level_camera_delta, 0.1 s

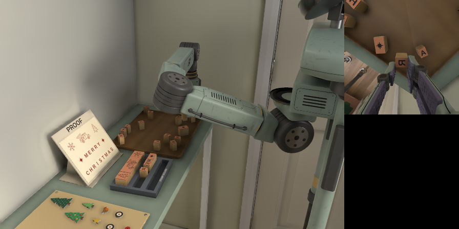R 65 554 1222, 0 100 0, -34 0 94, 21. Base. Camera 633, 0 42 91, 100 0 0

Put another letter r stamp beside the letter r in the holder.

R494483486499509500479
